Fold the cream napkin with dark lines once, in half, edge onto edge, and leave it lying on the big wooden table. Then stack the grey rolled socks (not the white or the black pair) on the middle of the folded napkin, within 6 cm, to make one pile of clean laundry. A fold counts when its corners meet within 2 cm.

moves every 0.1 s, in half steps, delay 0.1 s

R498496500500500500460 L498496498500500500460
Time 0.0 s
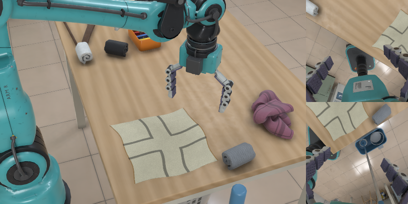C541 R524664438500600500590500456116e430573397 L457663531500600500590500457116e377583461

R498504508500504500460 L501504486502504498460
R501514524500508500460 L508514464504510496460
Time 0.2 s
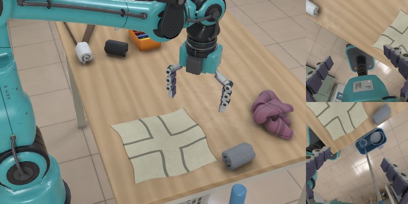C541 R524664438500600500590500456111e430573397 L457663531500600500590500456110e377583461

R504530544500516500460 L515530437506518492460
R509542564500522500468 L522544413508524490471
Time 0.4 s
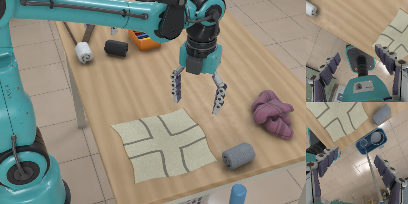C541 R524666441500600500588500453072e432573398 L458666527502600502588499453070e376582458

R512556581500530500500 L531558393511532486500
R514568593500534500500 L536570377513536485500
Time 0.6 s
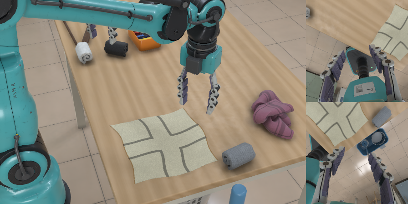C541 R526671447500600500584500446060e437574401 L461670519505600504584498446060e374580455

R515578601500538498500 L538578370513540485500
R515584603502538498500 L540586366515542483500
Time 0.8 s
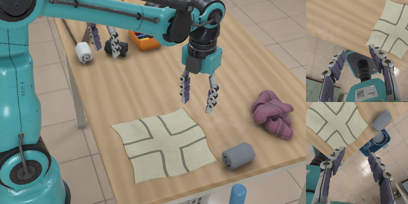C541 R527677455500600499578500438060e443575405 L464677508510599508577497437060e373579450

R515590601502540498500 L540592368515542483500
R514596597502540500500 L542598370513542483500
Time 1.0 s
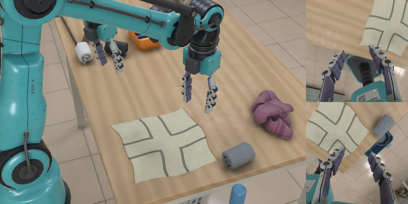C541 R529685464500600500571499430060e449577411 L468684498516598511569497428060e373578447

R514604593502542500500 L542604376513542483500
R512612589500542500500 L543612384513542483500
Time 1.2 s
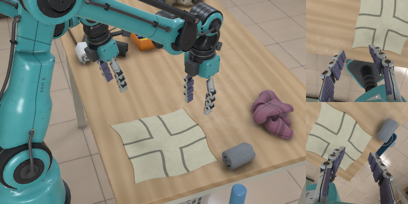C541 R530693471500600500562500422060e456581417 L472693487522597513560497420060e375579446

R512620581500542500500 L541618398513542483500
R509626570500542500500 L540624412513540485500
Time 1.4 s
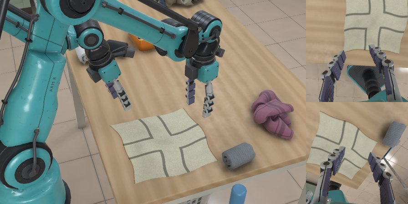C541 R531703478500600499552499415060e462586424 L475703478528595514550498413060e381581445

R508624554502538500500 L535620432511534486500
R504614538502530498500 L530614451506524490500
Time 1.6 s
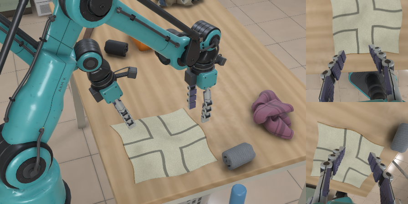C541 R532714484500600499542499409060e468592430 L479713472534593514540499408060e389585445

R501596522502518498500 L521594471504514494500
R497574512 L515574485
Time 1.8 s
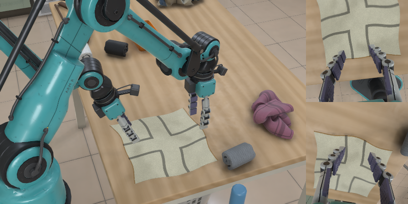C541 R533723486500600500536500407060e472597435 L481722469536592514536500407060e397590446

R498548506 L508548494
hold
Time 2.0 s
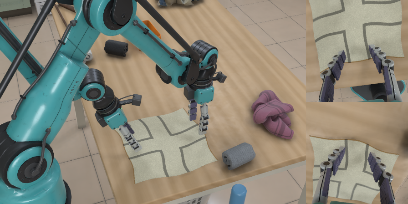C541 R533728487500600500535500406060e474600437 L482728469537592514535500406060e402593447

R498506500
hold
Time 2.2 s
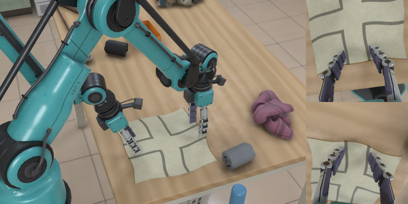C541 R533730487500600500535500406060e475600437 L483729468537592514535500406060e403594447

hold
hold
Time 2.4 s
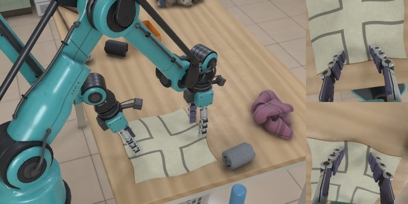C541 R533730487500600500535500406060e475600437 L482729468537592514535500406060e403594447

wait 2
R496494498 L496496500
R496492498 L496494500
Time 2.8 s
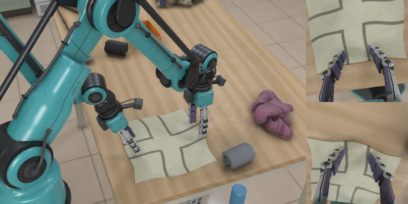C541 R533730487500600500535500406060e475600437 L482729469537592514535500406060e403594447

hold
hold
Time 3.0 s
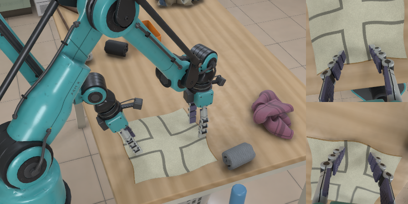C541 R532729487500600500535500406060e475600437 L482729469537592514535500406060e403594447

hold
R498496500
hold
L498498498
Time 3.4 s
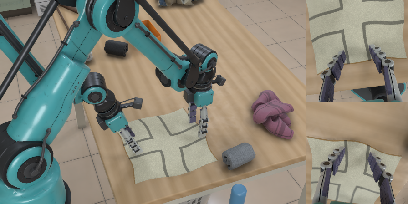C541 R532729487500600500535500406060e475600437 L482728469537592514535500406060e402594447

R496506498 L498506498
R494514496 L498514500
R494520496 L498518500
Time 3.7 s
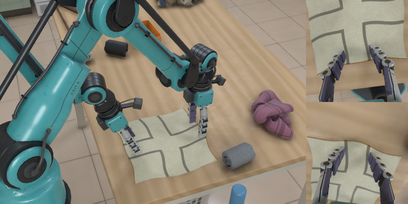C541 R532730487500600500535500406060e475601438 L482729468537592514535500406060e403595447

R496518498 L498518500
R498514500 L498512500
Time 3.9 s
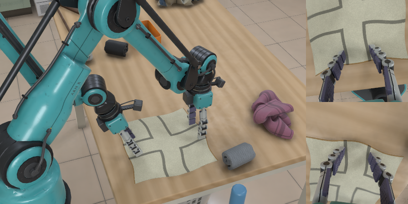C541 R532732486500600500535500406060e476602438 L482731469537592514535500406060e405596447

R498508500 L496508500
R498506500
